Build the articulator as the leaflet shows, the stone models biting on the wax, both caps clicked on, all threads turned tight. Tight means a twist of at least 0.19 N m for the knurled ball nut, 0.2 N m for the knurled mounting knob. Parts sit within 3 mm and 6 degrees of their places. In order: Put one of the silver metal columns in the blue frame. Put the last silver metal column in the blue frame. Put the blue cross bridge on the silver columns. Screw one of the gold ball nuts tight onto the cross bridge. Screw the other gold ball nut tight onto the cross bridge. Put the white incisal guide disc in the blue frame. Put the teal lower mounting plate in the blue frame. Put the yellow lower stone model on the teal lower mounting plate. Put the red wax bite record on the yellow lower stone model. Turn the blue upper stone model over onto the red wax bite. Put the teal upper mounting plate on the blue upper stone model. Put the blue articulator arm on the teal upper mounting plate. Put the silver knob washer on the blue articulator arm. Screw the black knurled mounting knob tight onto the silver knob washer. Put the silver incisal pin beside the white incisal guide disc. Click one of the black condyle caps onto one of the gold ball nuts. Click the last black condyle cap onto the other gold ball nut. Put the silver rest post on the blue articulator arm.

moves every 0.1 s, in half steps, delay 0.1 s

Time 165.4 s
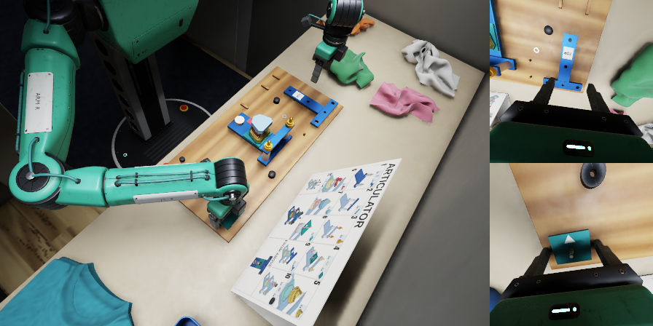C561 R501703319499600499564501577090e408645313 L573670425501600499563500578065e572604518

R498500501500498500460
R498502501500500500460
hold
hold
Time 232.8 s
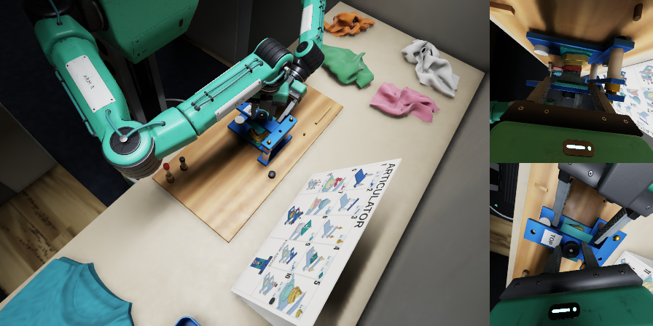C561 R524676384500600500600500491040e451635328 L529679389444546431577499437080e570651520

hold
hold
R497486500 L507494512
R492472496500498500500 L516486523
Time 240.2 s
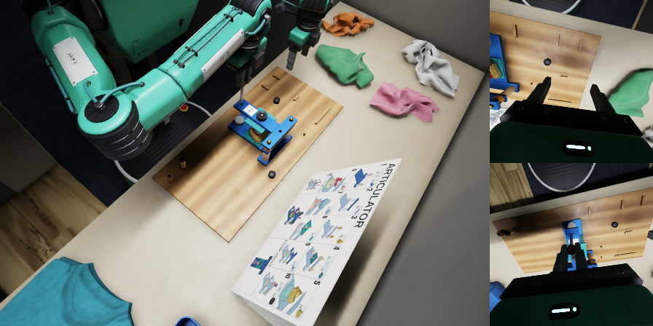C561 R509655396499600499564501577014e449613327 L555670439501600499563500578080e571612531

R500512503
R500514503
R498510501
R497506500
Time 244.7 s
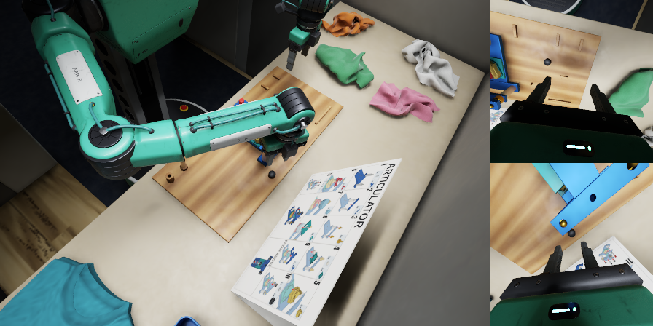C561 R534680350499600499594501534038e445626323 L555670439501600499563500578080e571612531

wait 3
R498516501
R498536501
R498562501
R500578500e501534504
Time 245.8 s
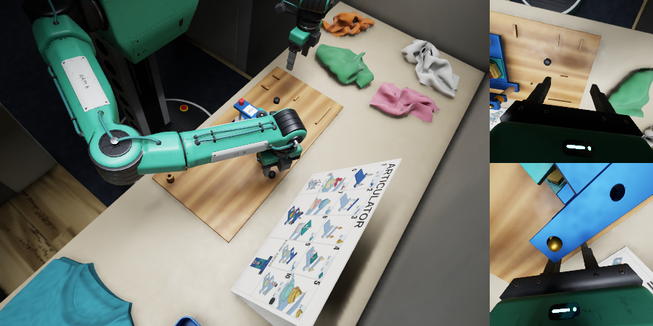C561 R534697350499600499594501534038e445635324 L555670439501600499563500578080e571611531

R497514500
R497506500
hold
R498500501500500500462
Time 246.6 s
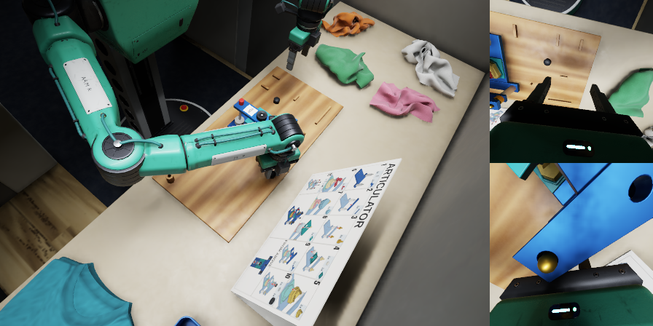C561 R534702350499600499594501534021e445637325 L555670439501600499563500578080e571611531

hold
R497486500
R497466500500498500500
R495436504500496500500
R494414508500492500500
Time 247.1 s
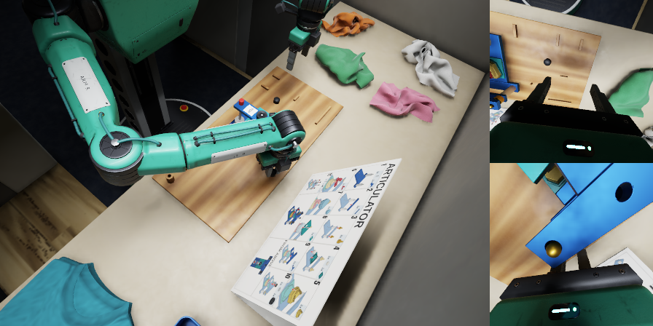C561 R534699350499600499594501534021e445635324 L555670439501600499563500578080e571611531

R492400512500486500500e499446496
R488400517500478500500e500446497
R487418522500474500500e502456499
R484440524501470502500
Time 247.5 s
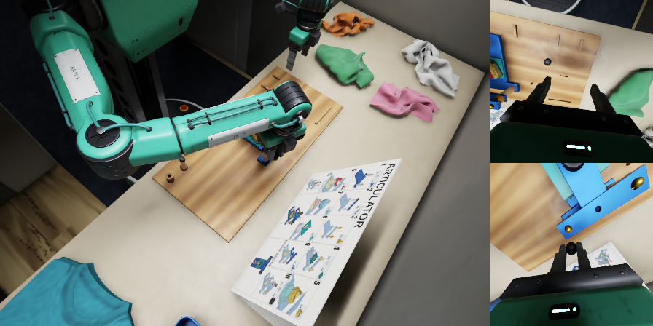C561 R532676353500600499589501546021e444625323 L555670439501600499563500578080e571611531

R483464527501466502500
R482482528500464500500
R480494529500464500500
R482500525500468500500
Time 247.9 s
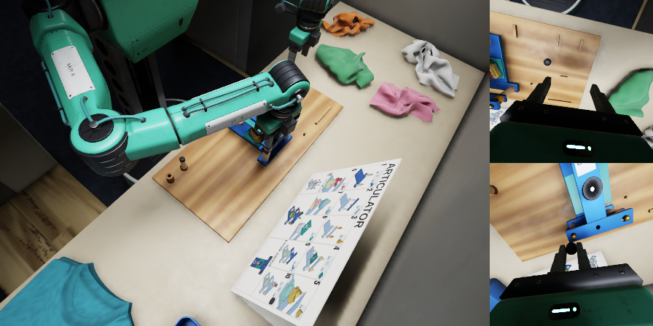C561 R529669358500600499574501567021e444621323 L555670439501600499563500578080e571611531

R491510518500480500500
R499516508500490500500
R501512504
hold
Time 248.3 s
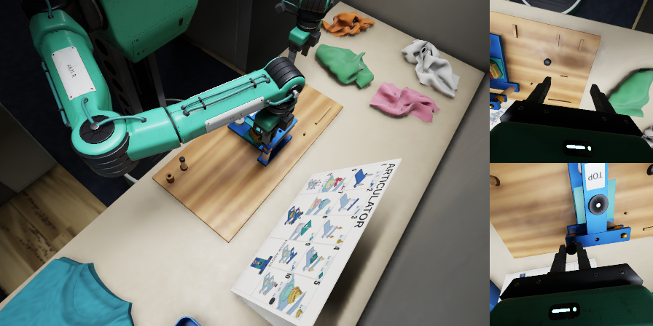C561 R528671362499600499564501577021e444622323 L555670439501600499563500578080e571611531

R498502501500500500500
hold
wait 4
R500506500 Le500506500
R501512502
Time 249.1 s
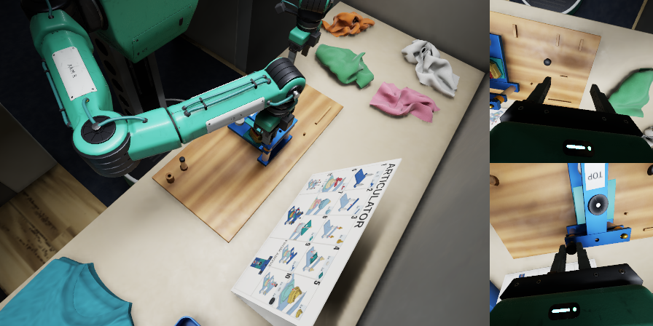C561 R528671362499600499564501577021e444622323 L555670439501600499563500578080e571611531

R501514502
R500512500
R498514501
R497512500
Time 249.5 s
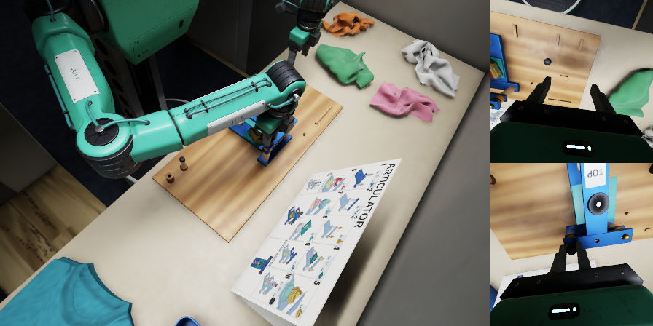C561 R529674362499600499564501577021e445624323 L555670439501600499563500578080e571612531

hold
R497504500
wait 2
R497508500
R497510500
R497514500
R497516500
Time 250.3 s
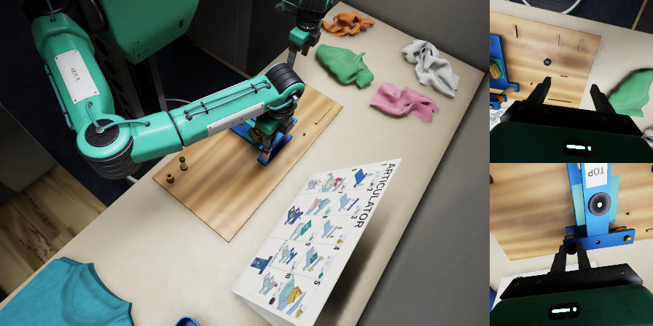C561 R529675362500600499564501577021e444625323 L555670439501600499563500578080e571612531

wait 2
R497510500
R497506500
R497502500
R497498500
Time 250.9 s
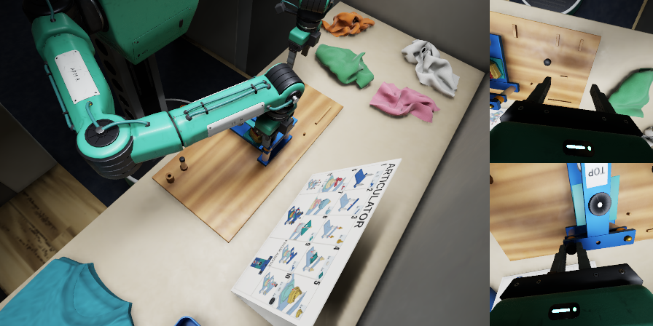C561 R528675362499600499564501577021e444625323 L555670439501600499563500578080e571612531

R497496500
hold
hold
hold
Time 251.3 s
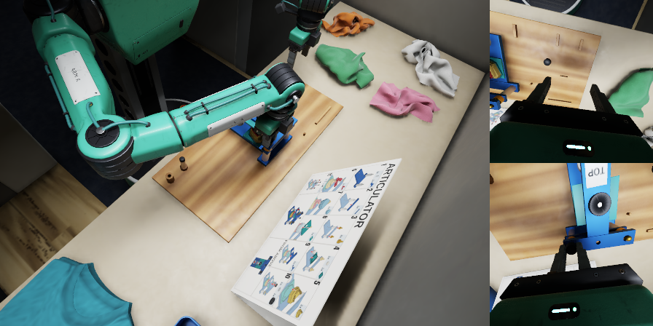C561 R528675362499600499564502577021e444625323 L555670439501600499563500578080e571612531

R498498501500500500510
hold
hold
R497502500
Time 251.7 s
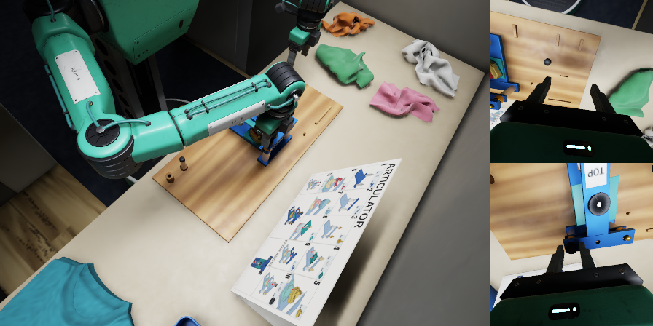C561 R529675362499600498564502577031e445625323 L555670439501600499563500578080e571612531

hold
hold
hold
R498488501 L493508495500500500460
R493474501 L487518487500500500460
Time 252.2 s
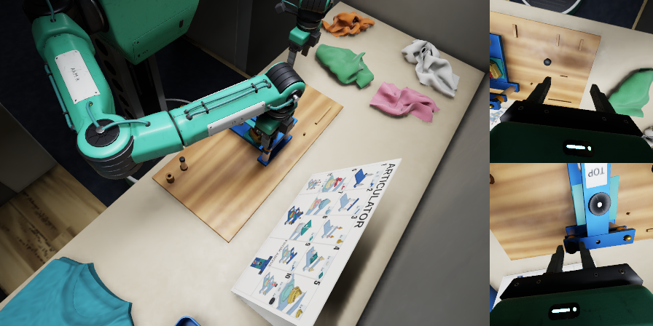C561 R528675362499600499564502577031e445625323 L555670439501600499563500578078e571612531

R469470494 L475534474500500500471
R440474487 L466548463
R418488480 L460556455
R404502479e414500462 L459560454
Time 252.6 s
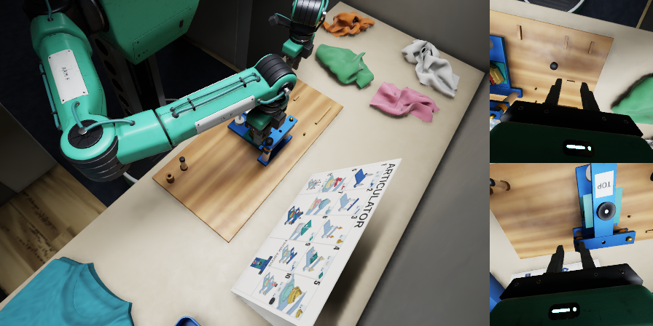C561 R520668360499600498564502577031e439623320 L550678433500600499563500578038e572614524

R397508477e405500464 L465554461
R397508479e405500470 L472542469
R397508479 L481528480
R398506478 L490516488
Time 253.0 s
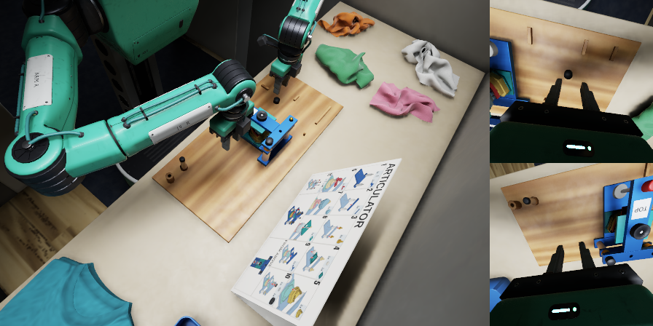C561 R499670355500600498564501577031e420623313 L543689425501600500563500578038e574619512

R398506478 L493508495
R400508480
R412506482
R430504485
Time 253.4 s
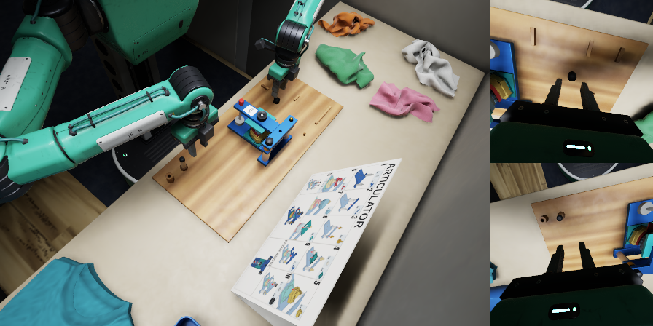C561 R480671351500600499564501577031e398624310 L542690423500600499563500578038e574620509

R454504492
R472504495
R486502499
hold
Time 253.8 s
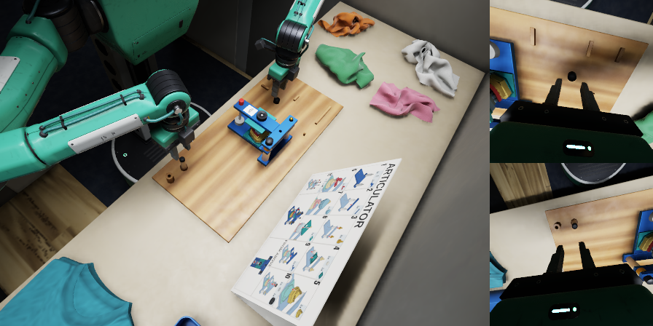C561 R469671348499600499564501577031e386625310 L542690423500600499563500578038e574620510

hold
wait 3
L500502503
hold
hold
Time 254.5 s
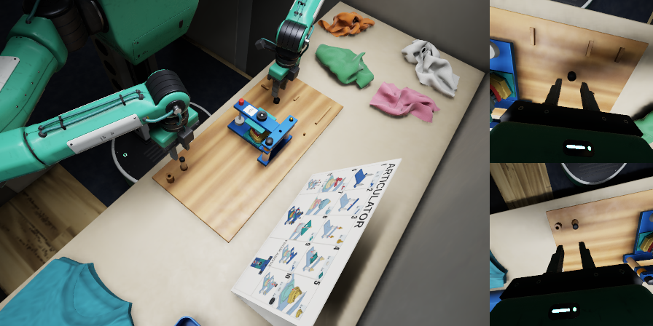C561 R469671348499600499564501577031e385625310 L542690423501600499563500578038e574620510

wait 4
L500514500500502500500
L500530500
L500544503
L500546503e499516490
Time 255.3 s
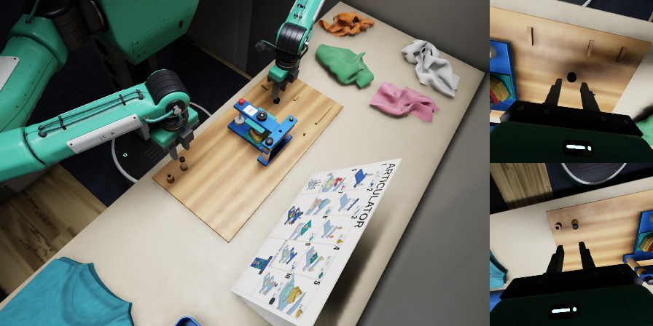C561 R469671348499600499564501577031e385625310 L542693423500600499563500577038e575622509

L498538501
L498526501
L498516501
hold
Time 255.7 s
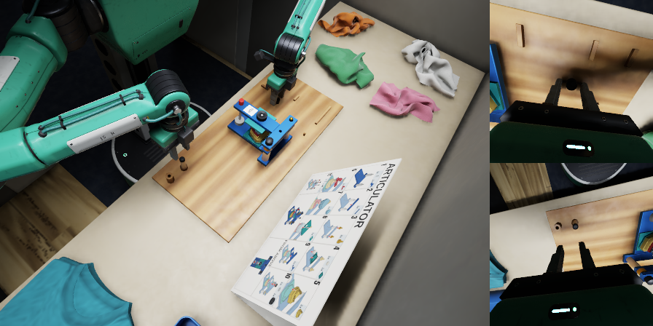C561 R469671348499600499564501577031e385625310 L542701423500600499563500577038e575625508

hold
L498500501502502499462
hold
L498500501500500500500
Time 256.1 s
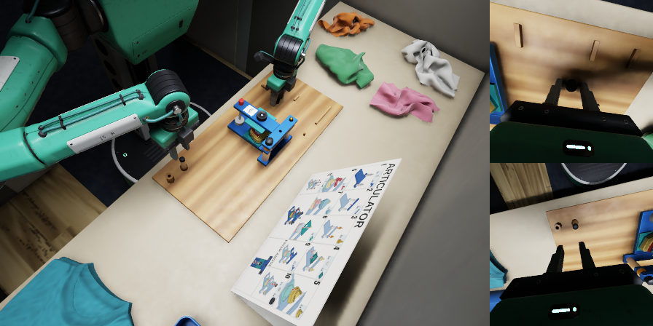C561 R469671348499600499564501577031e385625310 L542701423501600500564500577031e575625508

hold
hold
hold
L500488500
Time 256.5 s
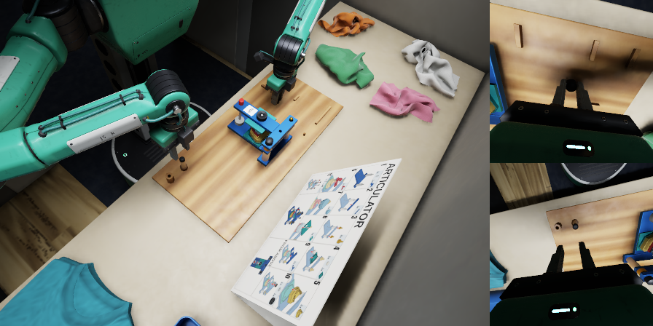C561 R469671348499600499564501577031e385625310 L542701423501600500564500577021e575625508

L501472494
L503452472
L505438446
L506430430e497464440
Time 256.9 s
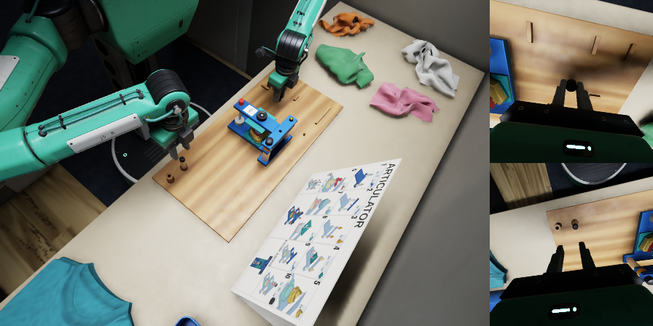C561 R469671348499600499564501577031e385625310 L543696421501600500564500577021e575623506

L506432422e492462428
L506432420e489464428
L507436421e486466431
L509436420
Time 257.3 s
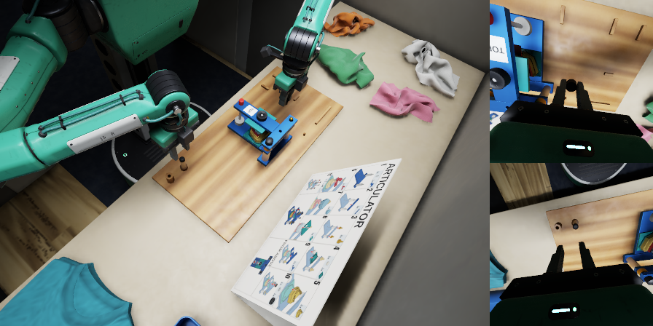C561 R469671348499600499564501577031e385625310 L545679402500600500564500577021e573615492

L508446425
L507464434
L505486446
L503504466
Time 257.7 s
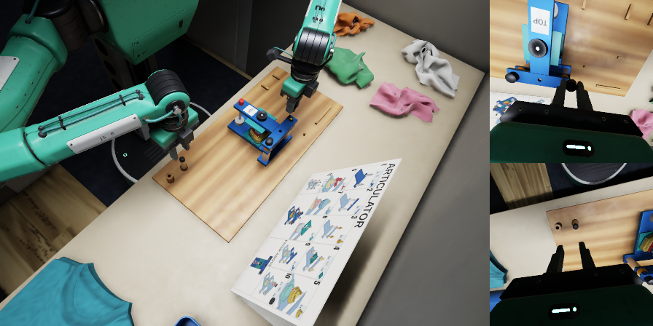C561 R469671348499600499564501577031e385625310 L546669387500600500564500577021e570610478

L500514484
L499512496
hold
hold
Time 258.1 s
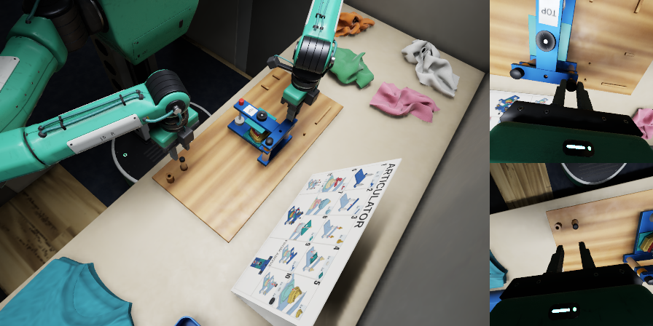C561 R469671348499600499564501577031e385625310 L547670383501600500564500577021e568611474

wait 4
L500506500
L499512498
L499516498
L498516501
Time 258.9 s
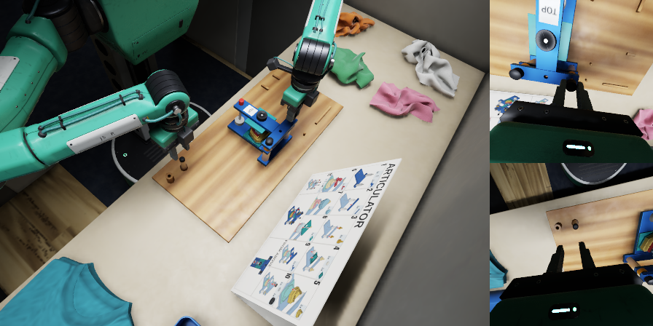C561 R469671348499600499564501577031e385625310 L546671383501600500564500577021e568612473

L500514503
L500514503
hold
hold
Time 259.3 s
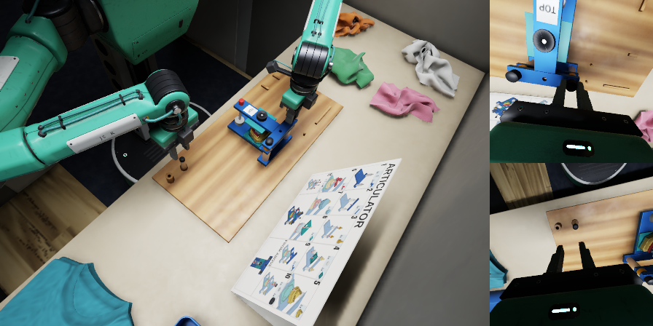C561 R469671348499600499564501577031e385625310 L546674383501600500564500577021e568613473

hold
L501508502
L501510502
L501514502
L501518502
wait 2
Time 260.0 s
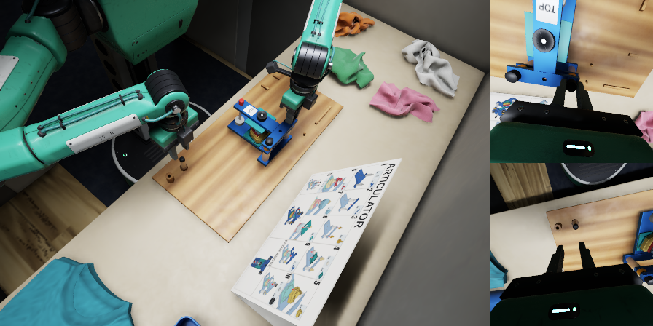C561 R469671348499600499564501577031e385625310 L546674383501600500564500577021e568613473

L500512500
L500506500
L501502502
L501498502
hold
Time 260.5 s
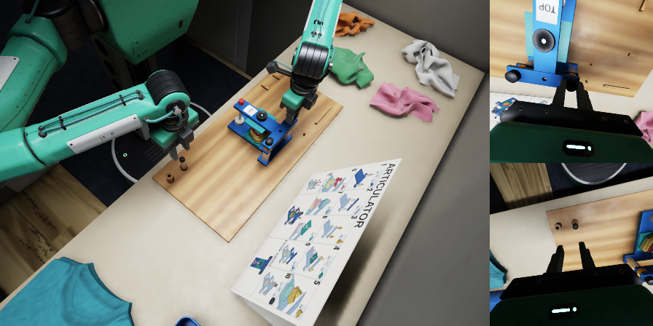C561 R469671348499600499564501577031e385625310 L546674383501600500564500577021e568613473

hold
L500496500499498498510
hold
hold
L498502504
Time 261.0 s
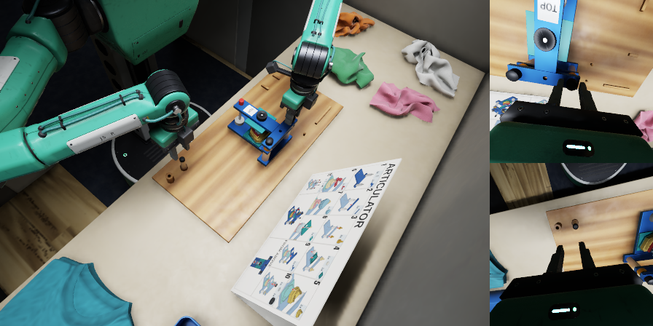C561 R469671348499600499564501577031e385625310 L547674382501600500563499578031e568613473

hold
L500502503
hold
hold
hold
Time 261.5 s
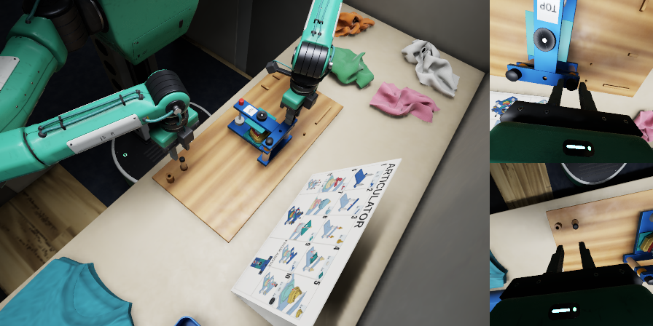C561 R469671348499600499564501577031e385625310 L547674383501600500563499578031e568613473

R496516508 L500486503
R494534515 L501474507e499482506
R494552524 L508468532e507478530
R493562529 L520474561e516484560
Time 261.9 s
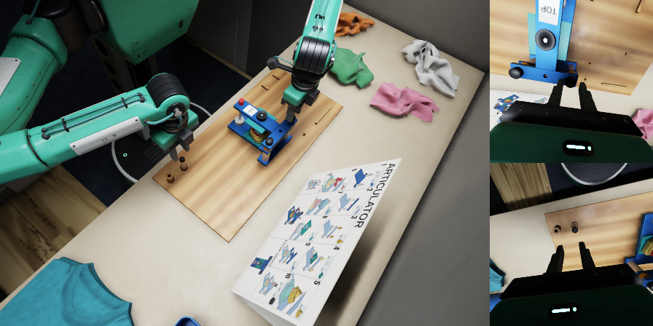C561 R468676350499600499564501577031e385626310 L547670384501600500563499578031e568611474

R493552526 L529488585e520492580
R496532517 L534502597
R496516508 L536508603
R498506504 L535508601
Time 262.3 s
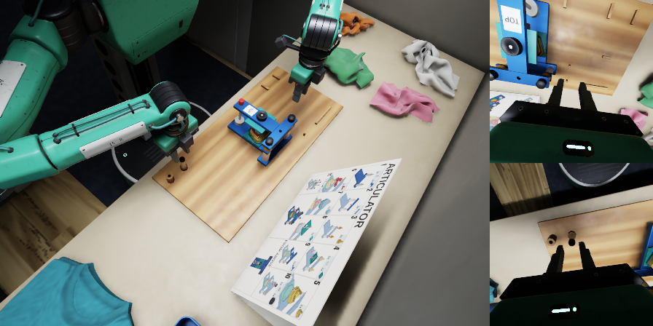C561 R467685354499600499564501577031e386630310 L553668402501600499563500578031e572609490

L534508600501500502500
L532508598e500506599
L528508586e495504585
L522506570e493502566
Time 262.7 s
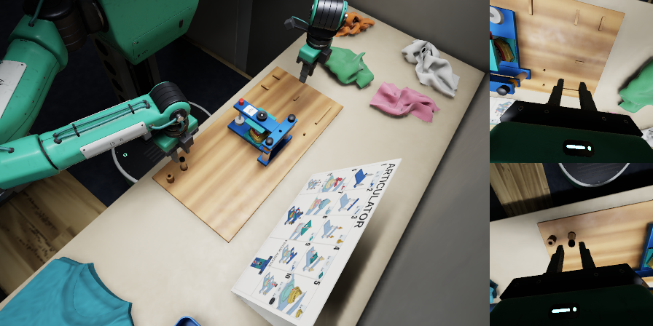C561 R467685354499600499564501577031e386631310 L561670423501600499563500578031e574612513

L515504550
L509502529
L503502513
hold
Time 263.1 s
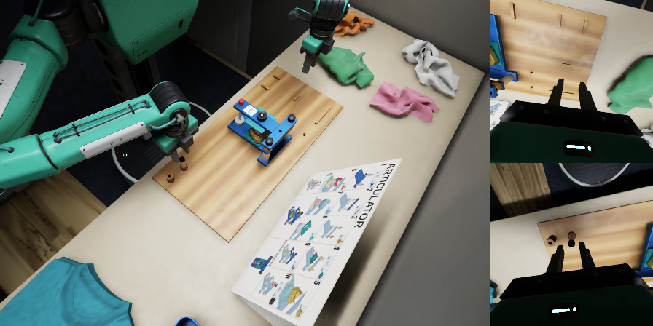C561 R467685354499600499564501577031e386631310 L564670432501600499563500578031e572613525

hold
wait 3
R498508501
R498518501
R498526501
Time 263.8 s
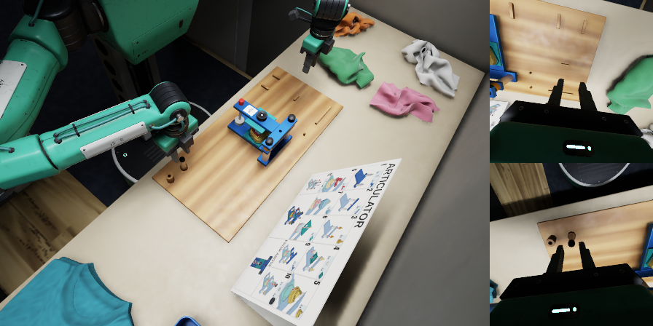C561 R467686354499600499564501577031e386631310 L564670432501600500563500578031e572613525

R500526500
R500522500
R500516503e502500499
Re504496499
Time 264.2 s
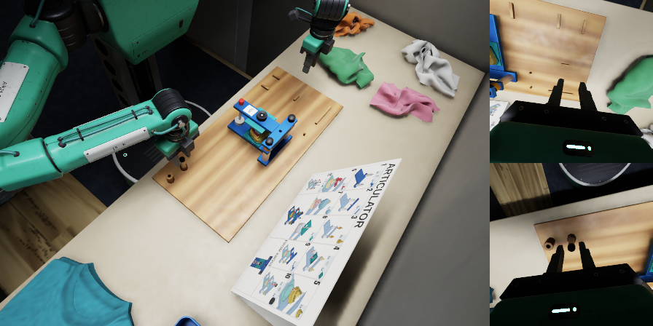C561 R467690354499600499564501577031e386633311 L564670432501600500563500578031e572613525

R498504501
R498502501
R498500501502500499469
hold
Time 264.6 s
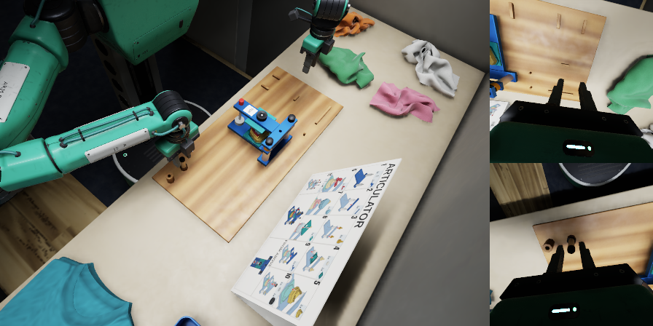C561 R467692354499600499564501577031e386633310 L564670432501600500563500578031e572613525

R498502501500500500500
hold
hold
hold
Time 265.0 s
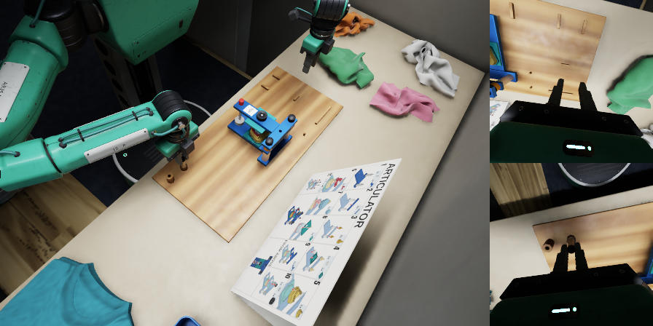C561 R467692354499600499564501577014e386633310 L564670432501600500563500578031e572613525

R498488501
R500472500
R511448504
R526434509
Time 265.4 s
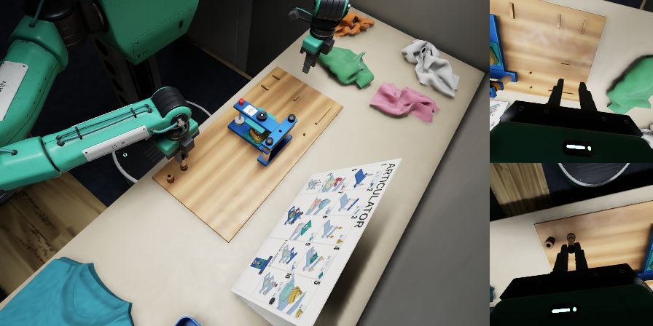C561 R468688354499600499564501577014e386632310 L564670432501600500563500578031e572613525

R555442516
R580460521 L500502503
R593470524e606480505 Le500500497
R594472526
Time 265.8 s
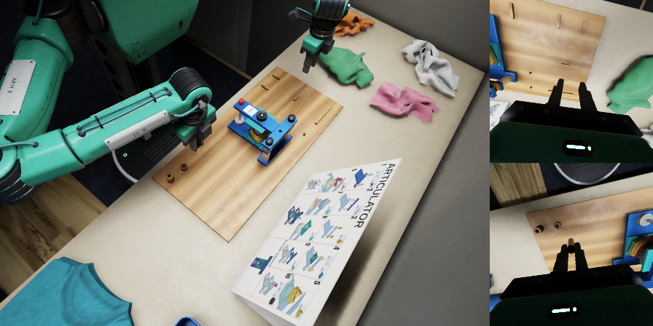C561 R481676358499600499564501577014e400628310 L564670432501600500563500578031e572613525

R594472526
R594472526
R594472526
R591472525
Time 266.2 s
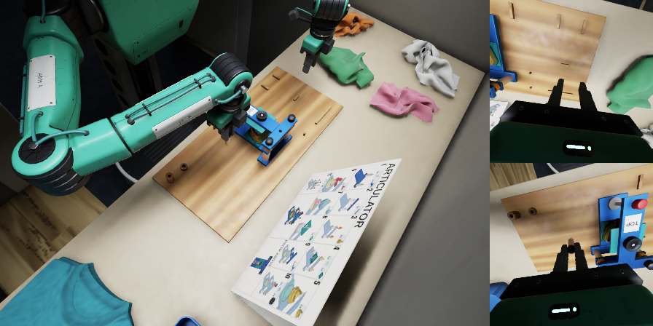C561 R502670363499600499564501577014e422624313 L564670432501600500563500578031e572613525

R593472524
R591472525e586480540
R590476524e580478543
R583482522e573482543
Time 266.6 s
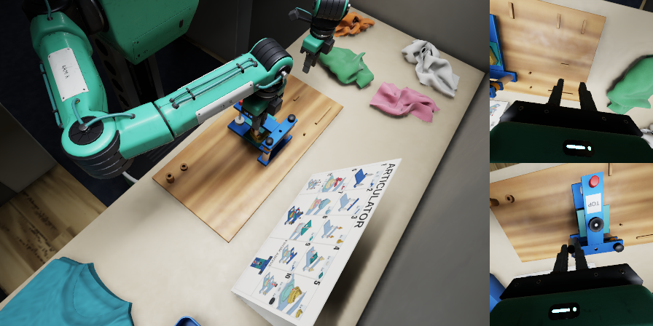C561 R522664368499600499564501577014e441621321 L564670432501600500563500578031e572613525

R569492518e558492538
R550498513
R529508507 L497500500
R514514504
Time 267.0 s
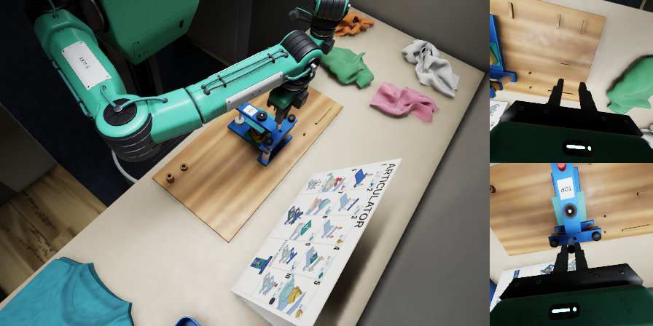C561 R536662372499600499564501577014e454618329 L564670432501600500563500578031e572613525

R503512500
hold
hold
hold
hold
